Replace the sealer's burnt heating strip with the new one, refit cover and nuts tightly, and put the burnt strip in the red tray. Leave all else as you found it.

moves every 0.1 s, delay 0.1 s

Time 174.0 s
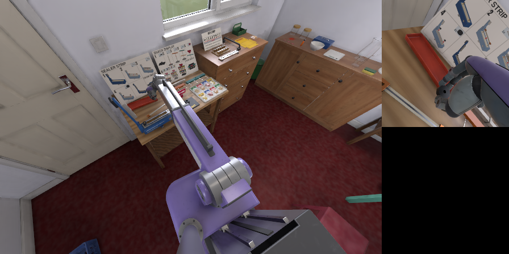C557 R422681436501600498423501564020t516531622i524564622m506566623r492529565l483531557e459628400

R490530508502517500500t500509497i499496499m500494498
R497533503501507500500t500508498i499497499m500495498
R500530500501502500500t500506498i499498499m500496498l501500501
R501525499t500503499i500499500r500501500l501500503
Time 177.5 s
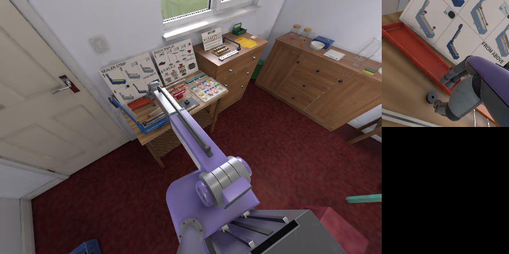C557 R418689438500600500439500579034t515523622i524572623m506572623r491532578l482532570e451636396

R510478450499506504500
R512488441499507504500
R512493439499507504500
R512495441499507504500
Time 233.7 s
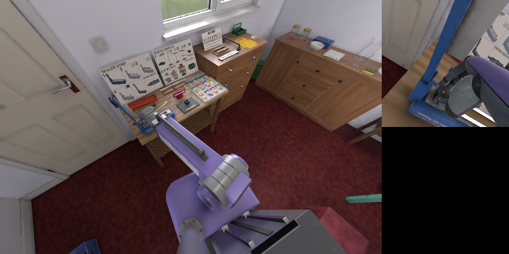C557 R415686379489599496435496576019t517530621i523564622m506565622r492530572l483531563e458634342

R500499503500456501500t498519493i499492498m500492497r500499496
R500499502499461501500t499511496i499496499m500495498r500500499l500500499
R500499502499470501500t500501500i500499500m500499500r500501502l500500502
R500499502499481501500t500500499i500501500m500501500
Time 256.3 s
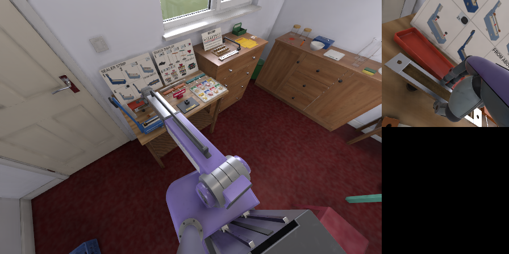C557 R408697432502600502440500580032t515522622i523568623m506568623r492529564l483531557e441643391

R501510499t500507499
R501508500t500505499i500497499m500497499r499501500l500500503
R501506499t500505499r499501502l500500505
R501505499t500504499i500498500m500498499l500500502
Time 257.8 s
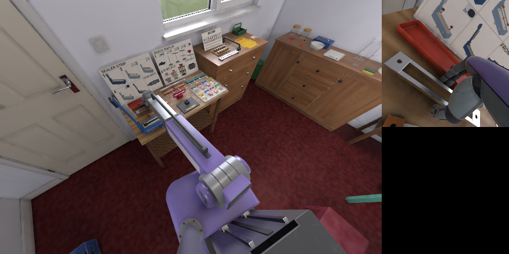C557 R408703432502600502440500580050t515514622i524579623m507579623r492529569l483530561e441647391

Rr499501503l500501502
Rr499501503l500501502
Rr499502504l500500504
Rr500501502l500500504
Rr500501502l500501504
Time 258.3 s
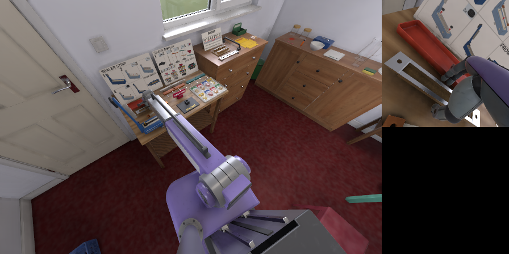C557 R408702432502600502440500580050t515515622i524580623m507580623r491531577l482531569e441647391

Rl500501502
R501495500
R501489500
R501480500
R502473499
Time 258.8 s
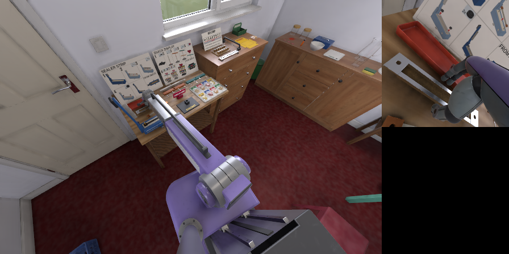C557 R408701432502600502440500580050t515515622i524580623m507580623r491531578l482532570e441646391

R502468499
R501469500
R501472500
R501478500
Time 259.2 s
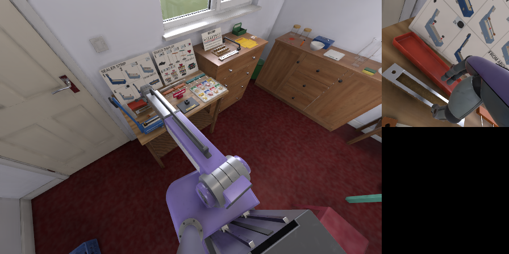C557 R408690432502600502440500580050t515515622i524580623m507580623r491531578l482532570e441636391

R501484499
hold
hold
hold
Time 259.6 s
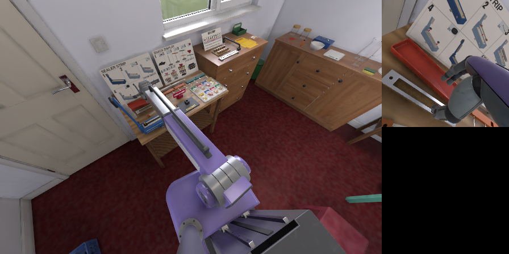C557 R408683432502600502440500580050t515515622i524580623m507580623r491531578l482532570e441631391

Rt500499500i500502500m500499499
Rt500494501i498507500m499490497
Rt499486501i495516498m498476489
Rt500479500i495520496m499463474
Rt500481499i494516496m500469471
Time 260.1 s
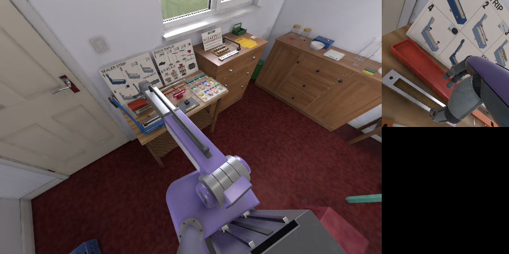C557 R408683432502600502440500580056t515506624i521591622m505564617r491531578l482532570e441631391

Ri496509497m501481479
hold
Rm501496493
hold
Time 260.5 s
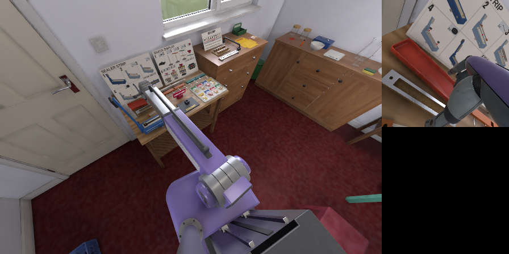C557 R408683432502600502440500580065t515491622i516603619m506538592r491531578l482532570e441631391

R503498497t500503500i500497501
R506497491t500507500i499494502
R511497483t500510500i499491503
R515496475t500510499i499490502
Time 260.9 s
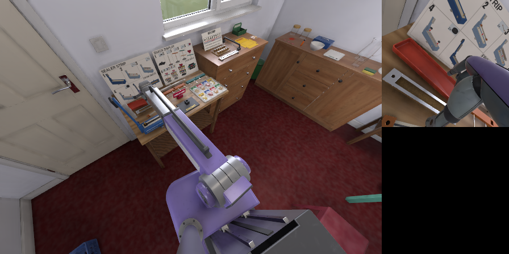C557 R409683430502600502440500580058t515495622i515599620m506537587r491531578l482532570e442631389

R518496468499500501500t500509498i500490497
R521495462499499501500t500510490i500490491
R524495459t500511487i501490486
R525495458t501509487i502490486
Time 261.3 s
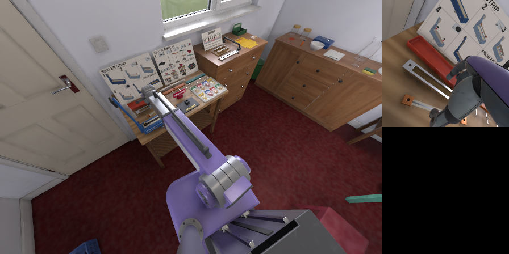C557 R417682417501600502439499580038t515508617i515586616m506536587r491531578l482532570e449630378

R524496459499500500500t501509491i502490491
R523496460498500501500t501509494i501490496
R521498464t501510496i501490499
R518501468t501510498i501489500
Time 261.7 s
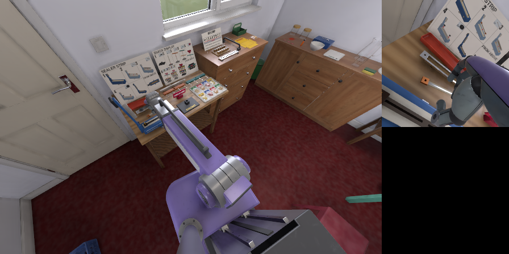C557 R426680400500600501439500579020t517520605i517573605m506536587r491531578l482532570e460628362

R514507476499499500500t501511499i501496500
R509513485i501496500
R505515493t500499500i500498499r500500499
R502514498t500500498i501492497m500499497r500499497l501500498
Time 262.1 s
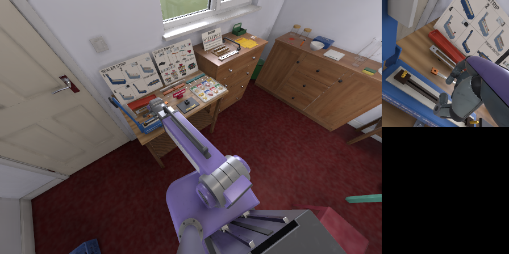C557 R430684392500600500439500579005t518531604i518566605m506536587r491531578l482532570e466630352

R501509500t500497500i500498500m499500500r500500499l500500501
R501504500t500502500m500500501
Rt500502500i500499500m500500501l500500501
Rt500507497i501493496m500499497r500499497l501500498
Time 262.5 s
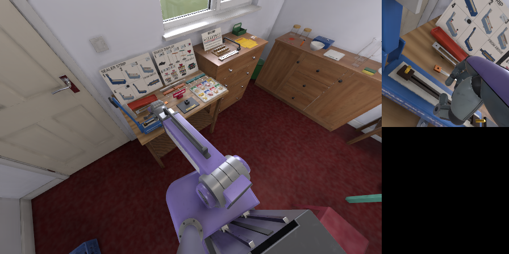C557 R431688391500600500439500579004t517530604i518563604m506536587r491531578l482532570e466633352

Rt500501500i500501500m500501500r500501500l501501501
R501500500t500500501m500501501r500500501
R501507500m500501502
R501514500l500500501
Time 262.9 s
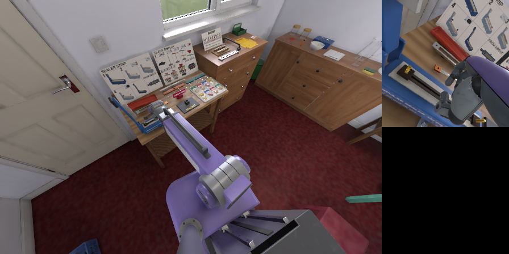C557 R431688391500600500439500579002t517533603i519562604m506537586r491532578l482532570e466634352

R501515500r500500499
R501512500
R502509500
R501506500
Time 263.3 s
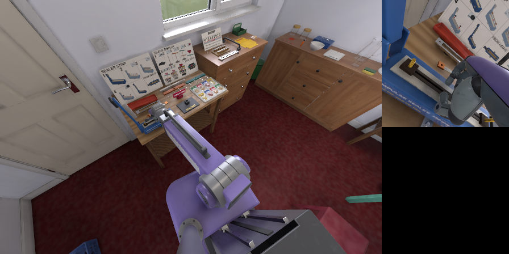C557 R431694391500600500439500579003t518532604i518563604m506537587r491531578l482532571e466638352

R501503500
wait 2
Rt500503500i500497500
Rt500505500i500496500
hold
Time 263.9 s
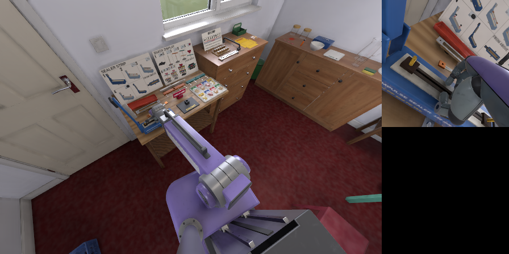C557 R431695392500600500439500579002t518533604i519563604m506537587r491531578l482532571e466640352

Rt500499500i500496500
Ri501496500
Ri501496499
R501499500t500502499i500499500l501500500
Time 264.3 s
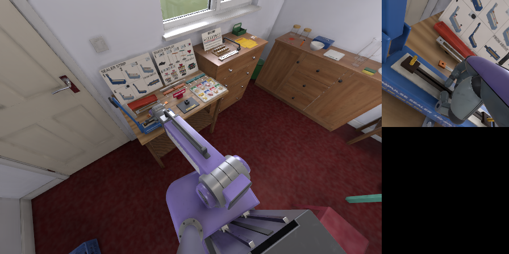C557 R431695392500600500439500579000t517533604i519557604m506536587r491531578l482532571e466640352

Rt501505498i500499499m500499497r500499496l501500497
Ri500498499m500498496l501499496
R501498500t501506497i501496497m500498496r500499496l501499496
R500495500t500506497i501494497m500498496r500499496l501499496
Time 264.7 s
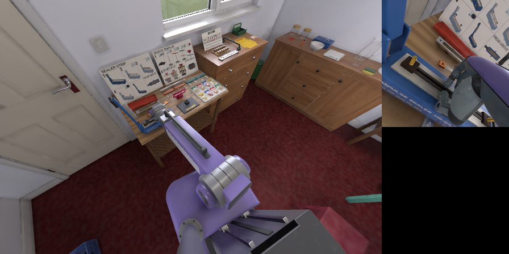C557 R431695391500600500439500579000t518535604i519558604m506535584r492531575l482532567e466639352

R500492500m500498496r500499496l502500496
R500492500t500507495i501493496m500499496r500499496l502500496
Rm500499496r500499496l501500496
Rm500499496r500499496l501500496
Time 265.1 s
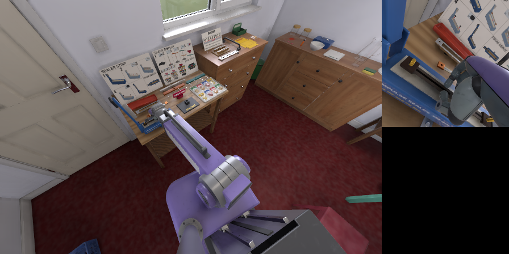C557 R431693391500600500439500579000t518535605i519557603m506533580r492530572l483531563e466638352

Rm500499496r500499496l500500497
Rm500499496r500499496l500500497
Rm500499496r500500496
R501498500
R501497501m500500497r500500497
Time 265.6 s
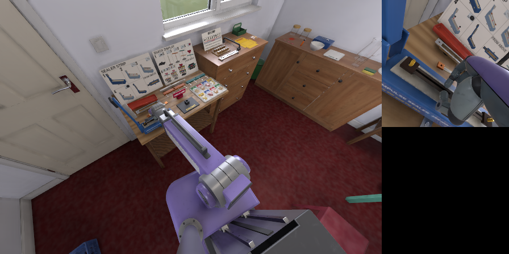C557 R431693391500600500439500579000t518535605i519557603m507532574r492528567l483531558e466638352

R501494501
R501493500
R501494500t500508494m500500498r500501497
hold
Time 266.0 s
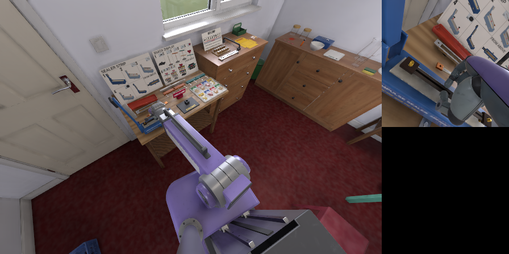C557 R431691391500600500439500579000t518535606i519557603m507532571r492528565l483531557e466636352

hold
hold
R501498500
R501496500
R501494500
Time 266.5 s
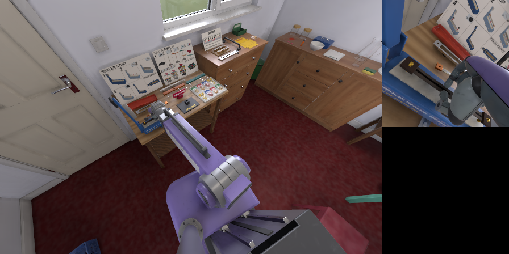C557 R431690391500600500439500579000t518535606i519557603m507532570r492529564l483531557e466636352

R501492500
Ri501494497l501500500
hold
hold
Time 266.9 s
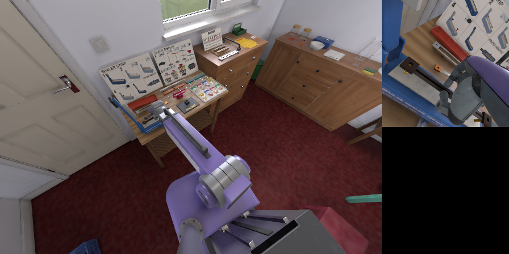C557 R431688391500600500439500579000t518535606i519557604m507532570r492529564l483531556e466634352

R501498500
R501497500
R501494500
R501492500
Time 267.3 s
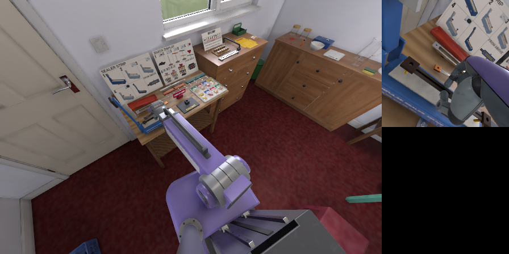C557 R431688391500600500439500579000t518535605i519557604m507532570r492529564l483531556e466634352

hold
hold
hold
R500493500
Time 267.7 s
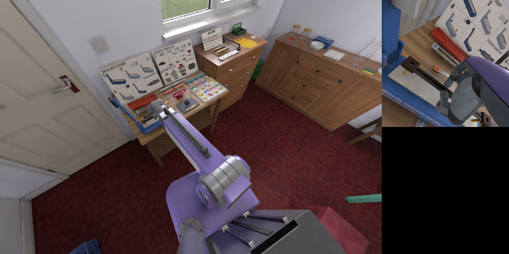C557 R431686391500600500439500579000t518536605i519558604m507532570r492529564l483531556e466632352

R499488502
R494488509
R488492517
R481495525
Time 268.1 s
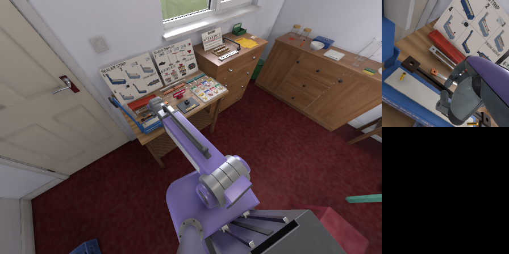C557 R428682395500600500439501579000t518536605i519558604m507532570r492529564l483531556e463629355

R477497530
R473499535500501501500
R471499537500502501500
R469499539500503501500
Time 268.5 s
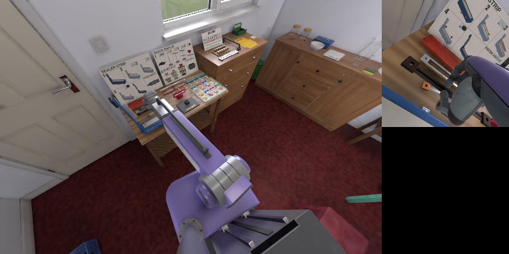C557 R419682406500600499439501579000t518536605i519558604m507532570r492529564l483531556e456629365

R468499539500504501500
R467499539500504501500
R467499539500503502500
R467498538501503502500
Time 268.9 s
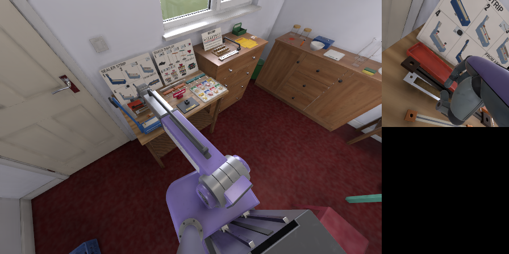C557 R405682422500600498443501582000t518536605i519558604m507532570r492529564l483531556e442629381

R468499537501503502500
R470500535500504501500
R473503532500503501500
R478510526501502501500
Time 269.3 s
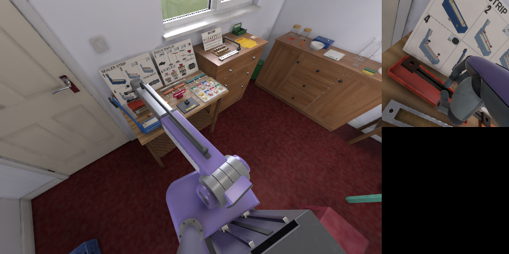C557 R392683437498600497447501585000t518536605i519558604m507532570r492529564l483531556e429630396

R484518519501502502500
R492523510
R498524503
R501521500
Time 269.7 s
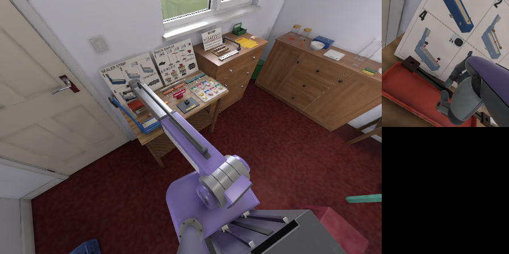C557 R386691444497600498449500586000t518536605i519558604m507532570r492529564l483531556e421636404

R501518500500500500500
R501514500
R501509500
R501504499
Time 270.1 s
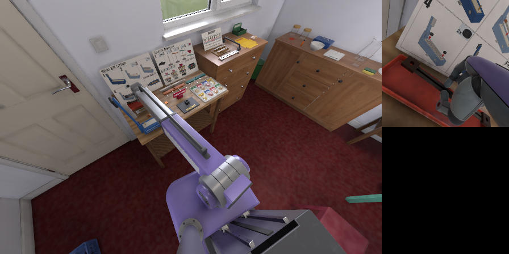C557 R386698444497600498449500586000t518536605i519558604m507532570r492529564l483531556e421643404

R501501499
hold
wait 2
R501503501
R500509502
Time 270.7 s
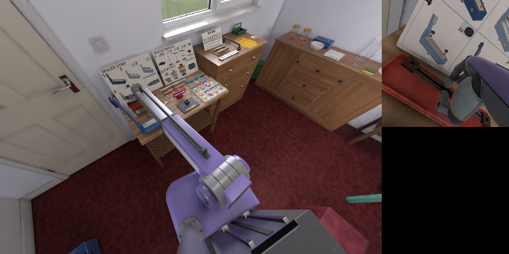C557 R386699444497600498449500586000t518536605i519558604m507532570r492529564l483531556e421645404

R500513502
R500513501
R501511500
R501508499500499500500t499505496i501494497r500500499
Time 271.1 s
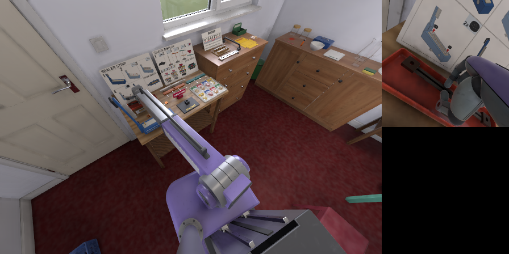C557 R386704445497600498449500586000t518536605i519558604m507532570r492529564l483531556e420649405

R501504499t500502499i501498499r500500499
Rt500499500i500501500r499500500l499500500
Rr499500500l499500500
Rt500498500i499502500r499500500l501500500
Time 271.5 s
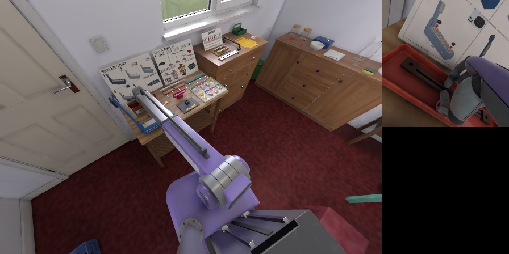C557 R386707445497600498448500585000t517536605i519558604m507532570r493529564l483531556e420652405

Rr501500500l501500500
Rt500496500i499504501
Rt500495501i499505502
Ri499505502
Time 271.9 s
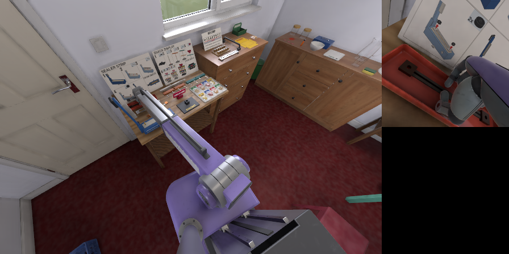C557 R385706445497600498448500585000t518535604i519559604m507532570r493529564l483531556e420651405

Rt500495501i499505502
Rt500495501
Rt501494501i499505502
hold
Ri499506503
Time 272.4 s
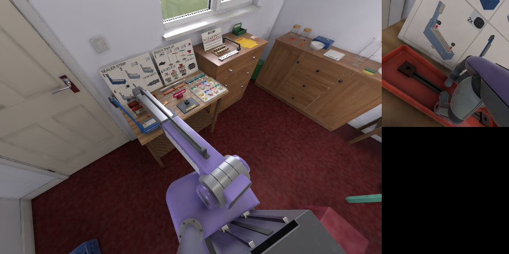C557 R385706445497600498448500585000t518533604i519560604m507532570r493529564l483531556e420651405

Rt500495501
Rt499499501i499503501m500504517r498502514l499501515
R501499499t499498500i500501500
R501496500t500501499i501498499m500503512r499502509l500501510
R501491500t500504498i501495498m500500497r500500497l501500498
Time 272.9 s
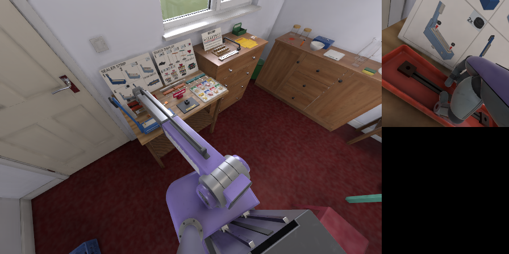C557 R385706445497600498448500585000t518533604i519560604m507534582r492530574l482531566e420651405

R501487500t500504498m500498496r500499496l502500496
R502483499t500502499i500498499l502500498
R501481499t500499501i500503501m500500502r500500501l501501502
R501474500t500497502i499506502m500501503r500501503l500500504
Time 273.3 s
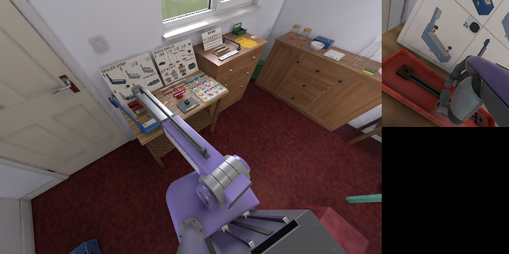C557 R386701445497600498448500585000t518536602i519556602m507534581r492530574l483531565e421646405

R501466500i499506502m499503505r500501503
R509460496500499500500r500501503l500501502
R521457489500496500500l500501502
R536466481501492500500
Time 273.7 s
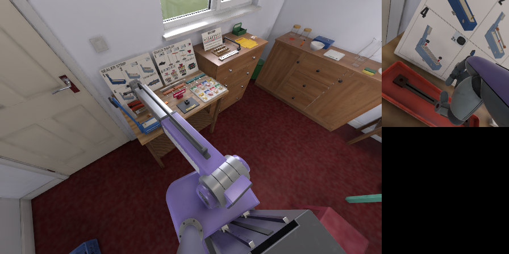C557 R387690445497600498447500585001t518533604i519562604m506536585r492531577l483531568e422637404

R549480474501489499500m500500501l500501502
R557493471501488498500
R558499470500488498500
R554506472500488499500l500500501
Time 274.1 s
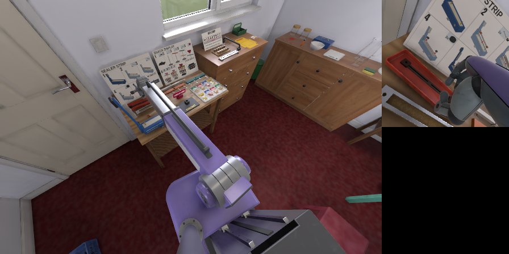C557 R404680435498600499437499577001t518533604i519563604m506536587r492532579l482532570e440629396

R545516476500490499500
R532526484500493499500
R518533492500496499500
R507534497
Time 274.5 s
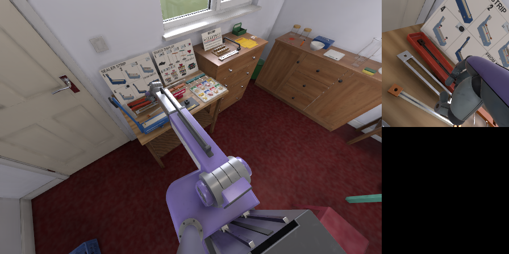C557 R422687426500600500427500568001t518533604i519563604m506536587r492532579l482532570e458634388

R503531499
R502523499
R501516499
R501511499
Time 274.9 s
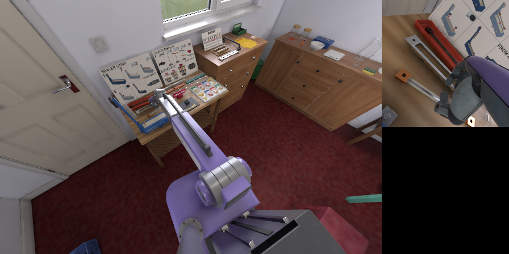C557 R424699425500600500426500567001t518533604i519563604m506536587r492532579l482532570e459644388

hold
hold
hold
hold
R501506500
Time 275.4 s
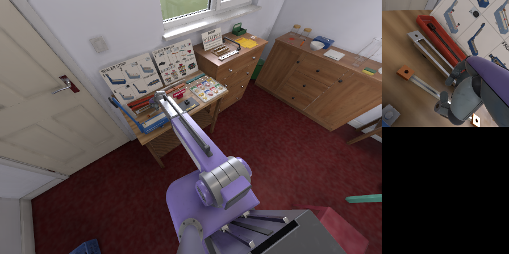C557 R424702425500600500426500567001t518533604i519563604m506536587r492532579l482532570e459647388

R502513500
R502514499
R502511499
R501508499
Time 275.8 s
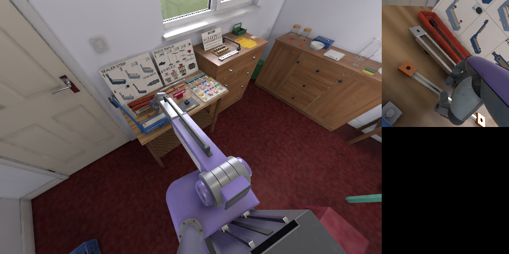C557 R424707425500600500426500567001t518533604i519563604m506536587r492532579l482532570e459651388

R501507500
hold
hold
hold
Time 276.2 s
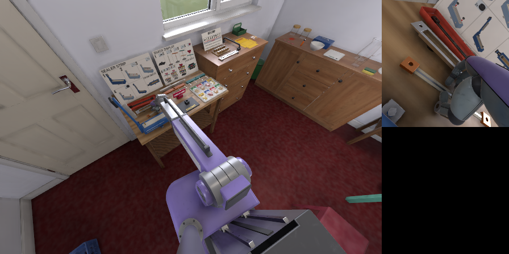C557 R424709425500600500426500567001t518533604i519563604m506536587r492532579l482532570e459653388

Ri499501501
Ri499500501
Rt499503501i500497500
Rt500505500i501496499
Ri501495499
Rt500503500i501495499
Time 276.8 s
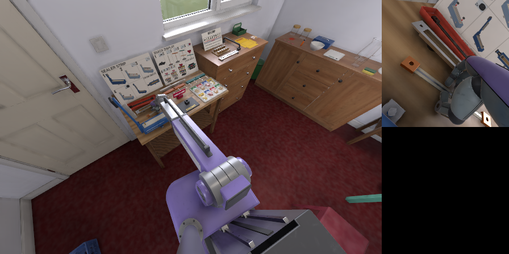C557 R424709425500600500426500567000t518535604i519561604m506536587r492532579l482532570e459653388

Rt500499499i500499499
Rt500502497i500497498m500499498r500499497l500500498
Rt500504496i500496497m500498496r500499496l501499496
Ri501496498
